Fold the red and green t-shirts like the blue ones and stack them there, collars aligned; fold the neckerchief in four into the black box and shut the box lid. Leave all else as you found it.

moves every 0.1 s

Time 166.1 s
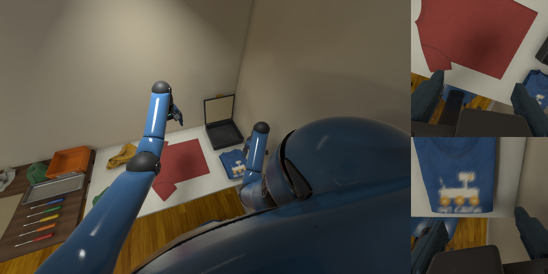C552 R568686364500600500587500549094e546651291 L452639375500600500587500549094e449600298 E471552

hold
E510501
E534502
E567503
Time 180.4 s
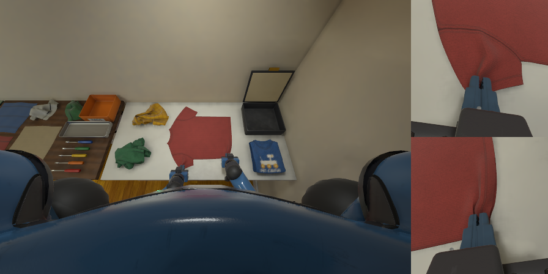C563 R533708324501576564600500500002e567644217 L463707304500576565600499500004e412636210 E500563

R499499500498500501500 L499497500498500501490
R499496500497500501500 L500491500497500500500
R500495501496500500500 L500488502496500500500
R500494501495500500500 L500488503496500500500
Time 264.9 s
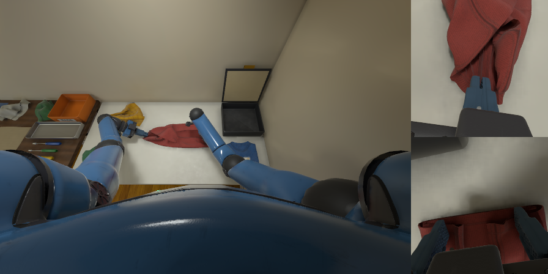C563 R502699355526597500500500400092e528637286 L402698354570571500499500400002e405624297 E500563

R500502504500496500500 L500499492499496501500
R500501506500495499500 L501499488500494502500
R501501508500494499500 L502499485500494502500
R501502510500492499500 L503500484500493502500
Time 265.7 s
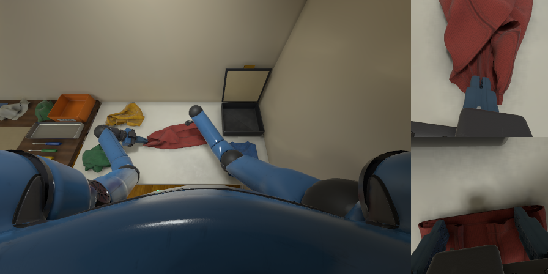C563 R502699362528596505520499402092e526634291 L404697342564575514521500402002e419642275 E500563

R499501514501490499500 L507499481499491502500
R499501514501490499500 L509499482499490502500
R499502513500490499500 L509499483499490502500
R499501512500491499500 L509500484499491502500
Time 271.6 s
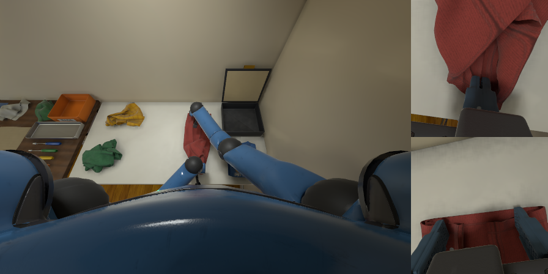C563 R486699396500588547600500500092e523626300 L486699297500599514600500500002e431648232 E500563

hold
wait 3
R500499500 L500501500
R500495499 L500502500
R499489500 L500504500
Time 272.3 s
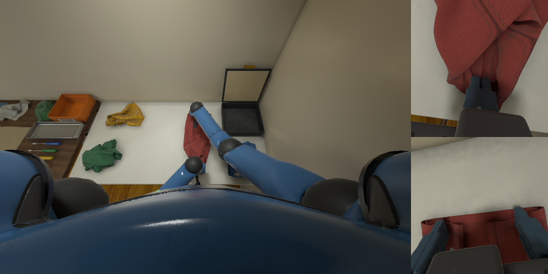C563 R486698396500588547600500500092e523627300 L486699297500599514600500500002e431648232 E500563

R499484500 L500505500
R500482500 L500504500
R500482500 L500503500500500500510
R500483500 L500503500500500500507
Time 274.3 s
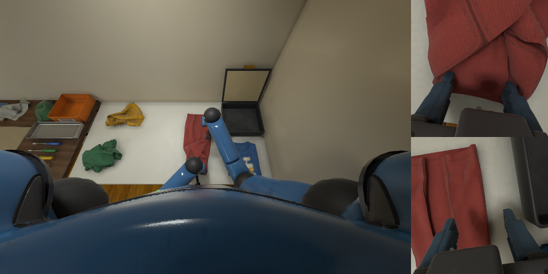C563 R506677359500593537600500500064e541646270 L486700297500599514600500500069e431648232 E500563

R513498470497500500496
R510499473
R508500475
R507500476499500500500 L500498500
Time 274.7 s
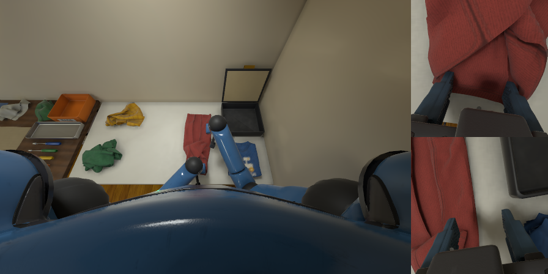C563 R511676347500594535600500500060e545649260 L486701297500599514600500500069e430648232 E500563

R507500477498500500496 L500495500
R506500477 L499491500
R505501476 L498487500
R506502475499500499500 L497486500
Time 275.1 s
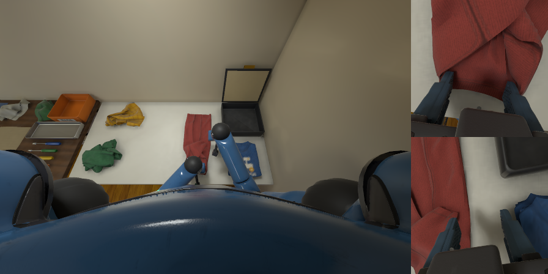C563 R514676336500594534600500500056e549650251 L486697297500599514600500500070e430648231 E500563

R506501474499500499496 L497486500500500500495
R505501475499500500500 L495487500501500500496
R505502475 L491489500501500500492
R505502476 L486489500502500500500
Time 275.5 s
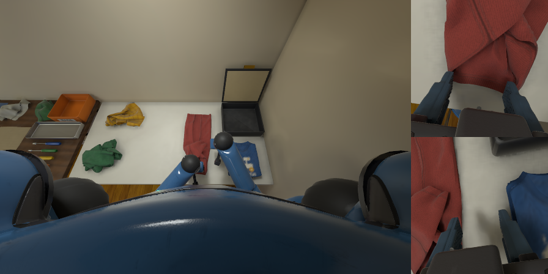C563 R516677325500595532600500500052e555650242 L483691297500599515600500500066e430648230 E500563

R504501476499500500496 L482488500503500500491
R504501477 L478488500504500501500
R504502478 L476488499505500501495
R504502479 L475488499505500500500
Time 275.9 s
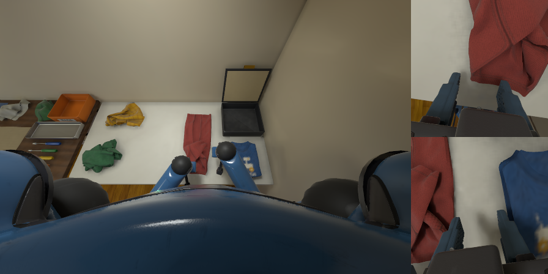C563 R518678315500595532600500500048e561649234 L474686296500598520600500500052e427645222 E500563

R503502480499500500496 L474489500505500500496
R503502483 L474490500505500500500
R502501485 L476490499504500500496
R502501488 L479492499504500501500
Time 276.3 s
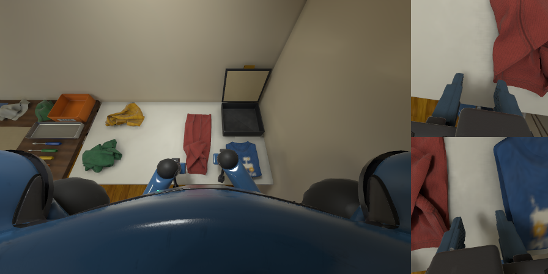C563 R519678307500595531600500500044e566648229 L463681296501596527600499500044e427641211 E500563

R502501490500500500496 L482494500504500501496
R501500493 L487495500
R501500496 L492497500501500500500
L496499501
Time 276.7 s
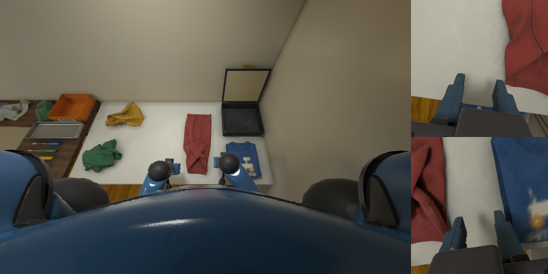C563 R520679304500595531600500500040e568647227 L457679296500595530600500499040e429639205 E500563

hold
hold
hold
L502500501500500500495
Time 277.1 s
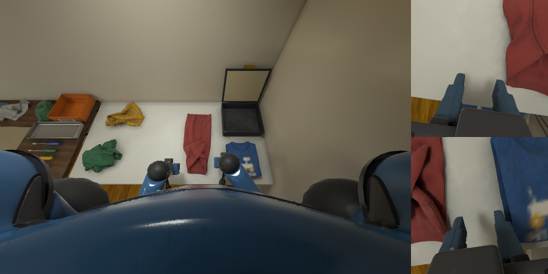C563 R520679304500595531600500500040e569647226 L456679296500595531600500499040e430639205 E500563

L505501503499500500490
L510502507498500500500
L514504510497500500486
L517505511496500500500
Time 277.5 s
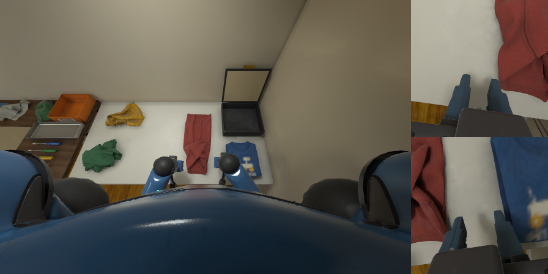C563 R520679304500595531600500500040e569647227 L461680300500596527600500499026e429642211 E500563

R500500500 L519505513496500500495
L521506514495500500500
L522507514495500500496
L521507514495500500500
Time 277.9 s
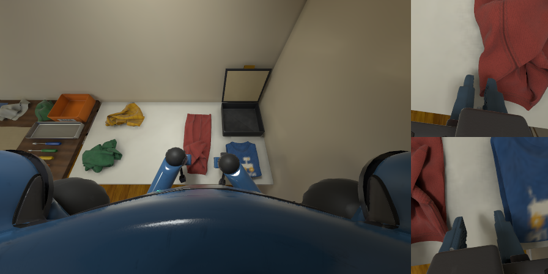C563 R520679304500595531600500500040e569647227 L471683306500598520600500499017e433647225 E500563

L520508513496500500495
L518508512496500500500
L515508510496500500497
L511508507
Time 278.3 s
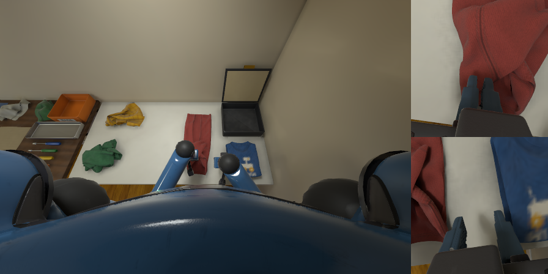C563 R520679304500595531600500500040e569647226 L478687311499599515600501500009e438649235 E500563

L507509504499500499500
L503510502
L500511500
L499512500
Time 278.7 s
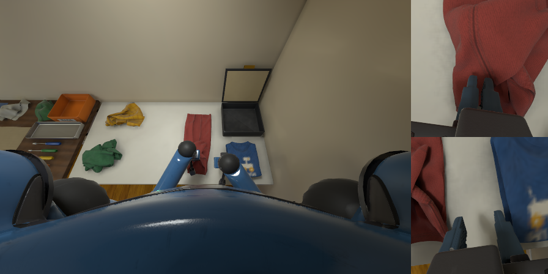C563 R520679304500595531600500500040e569647227 L479692312500599514600500500009e439650236 E500563

L500513500
L500513500
L500512500
L500509500500500500497
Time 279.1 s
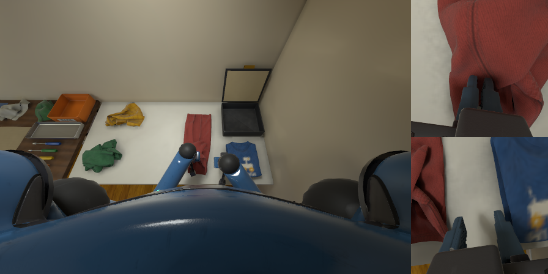C563 R520679304500595531600500500040e569647226 L479698312500599514600500500009e438649236 E500563

L500506500
L499503499
L498501498
L497500496
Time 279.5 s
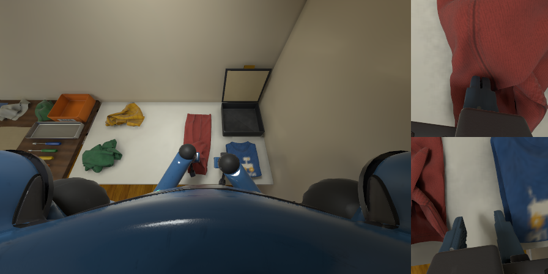C563 R520679304500595531600500500040e569647226 L479699311500599514600500500001e438649235 E500563

L495500494500500500508
L494500493
L493500492
L493500492
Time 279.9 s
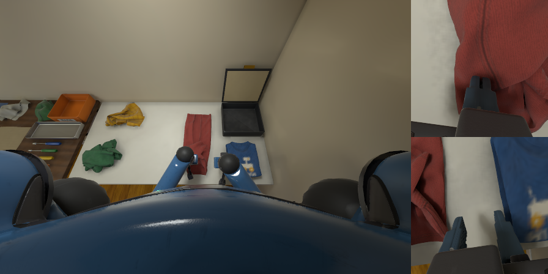C563 R520679304500595531600500500040e569647226 L476699308500599514600500500008e436649231 E500563

L493500491
L492500491500500500497
L492500491
L493500492
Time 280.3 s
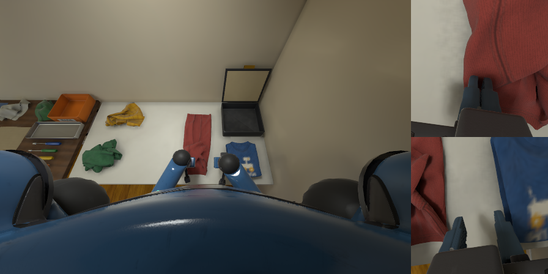C563 R520679304500595531600500500040e569647226 L473699304500599514600500500001e434648227 E500563

L493500493
L494500494500500500508
L495500495
L496497497
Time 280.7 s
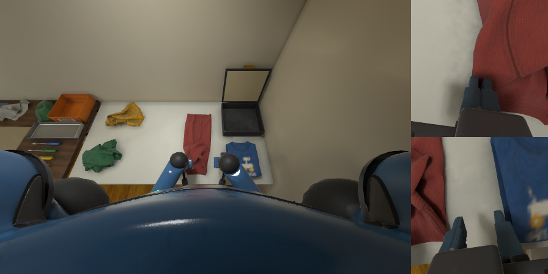C563 R520679304500595531600500500040e569647226 L470699302500599514600500500005e432647223 E500563

L498494499
L498490499500500500497
L498487498
L498486498
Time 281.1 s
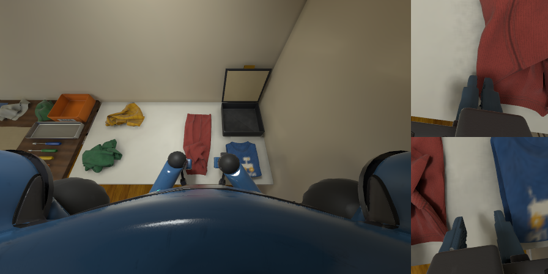C563 R520679304500595531600500500040e569647226 L469694301500599514600500499005e432646222 E500563

L497487498500500501504
L494488498
L491488497501500500515
L488488496503500500500
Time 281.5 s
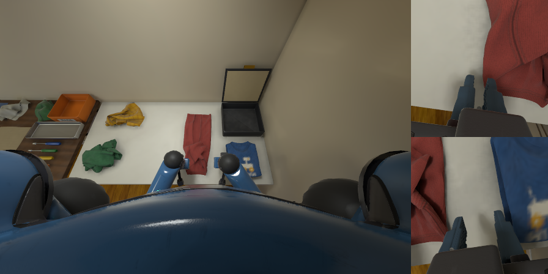C563 R520679304500595531600500500040e569647226 L467689300500599515600500499016e432646221 E500563

L485488495504500500505
L482489495504500500500
L481489495505500500504
L482490495505500500500
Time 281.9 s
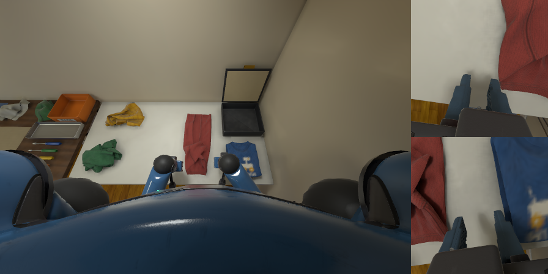C563 R520679304500595531600500500040e569647226 L458684297500598522600500499025e432643212 E500563

L485492496504500500505
L489494497
L492496498502500501500
hold
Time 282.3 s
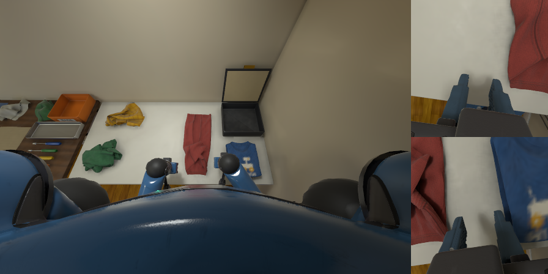C563 R520679304500595531600500500040e569647226 L454681296500597526600500499030e434640205 E500563

hold
L500500500
hold
R499500500499500500494
R497500500
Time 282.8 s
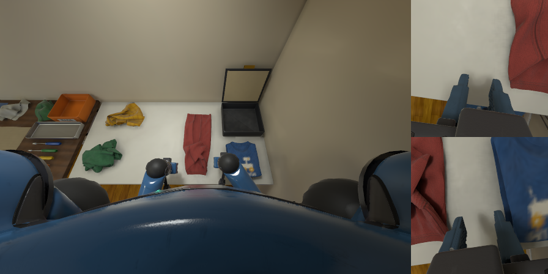C563 R520679304500595531600500500040e568647227 L454681296500597526600501499030e434640205 E500563

R494501499499500500488
R489503499498500500500
R484504499497500500495
R480504499496500500500
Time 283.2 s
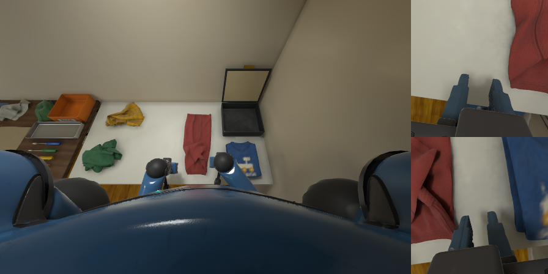C563 R514680303500596527600500500023e566648231 L454681296500597526600501499030e434640205 E500563

R477505498496500500494
R475506498495500500500
R475507498495500500494
R475508498495500501500
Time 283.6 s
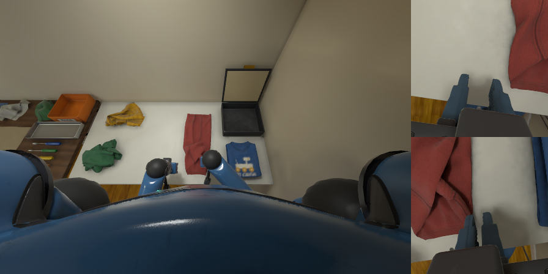C563 R503683302501598521600499500011e561650239 L454681296500597526600501499030e434640205 E500563

R476508497495500501497
R478508498496500500500
R481508499497500500494
R486508498
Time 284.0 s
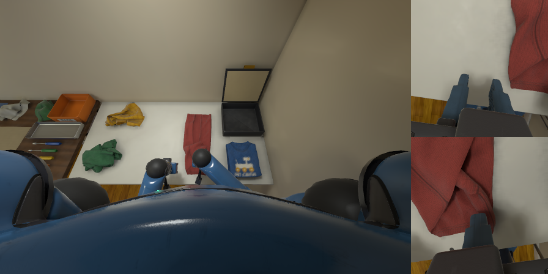C563 R494687302500599515600500500000e554650244 L454681296500597526600501499030e434640205 E500563

R491509498498500501500
R495510499
R498512500
R499513499
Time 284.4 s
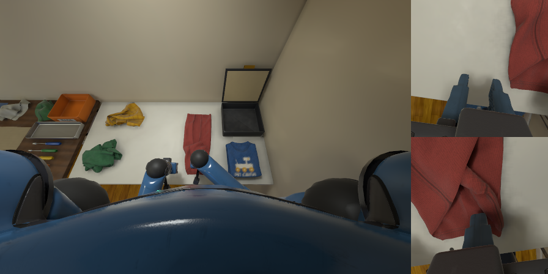C563 R492692301500599514600500500000e553650245 L454681296500597526600501499030e434640205 E500563

R499515499
R499515500
R500513499
R500510499
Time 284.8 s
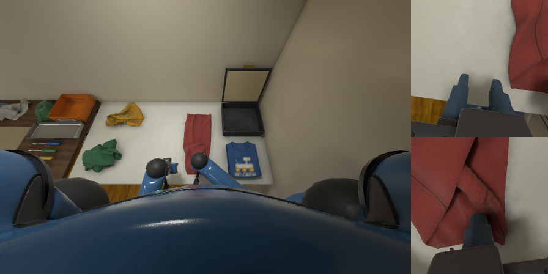C563 R492698301500599514600500500000e554650245 L454681296500597526600501499030e434640205 E500563

R500506499
R501503499
R503501499
R505500499
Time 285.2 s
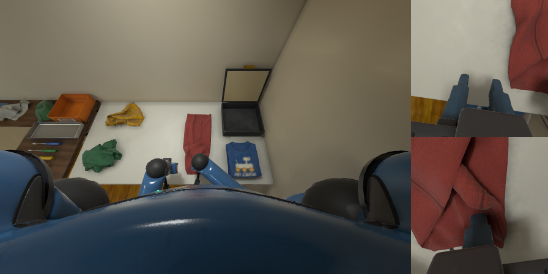C563 R492700300500599514600500500000e555650244 L454681296500597526600501499030e434640205 E500563

R507499498
R508499498
R510500498
R511500498
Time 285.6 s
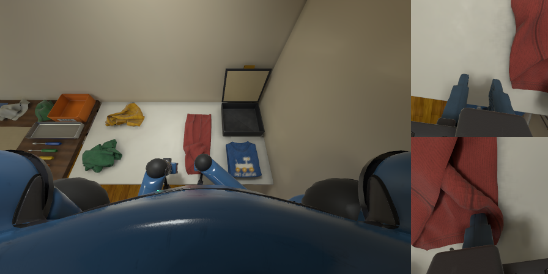C563 R496700300500599514600500500000e558650242 L454681296500597526600501499030e434640205 E500563

R511500498
R510500498
R510500498
R509500498
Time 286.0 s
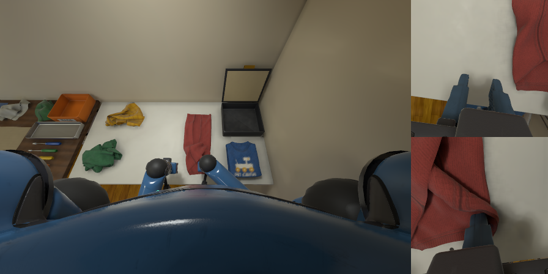C563 R501700299500599514600500500000e561650239 L454681296500597526600501499030e434640205 E500563

R508500498
R505500499
R503499499
R502496499
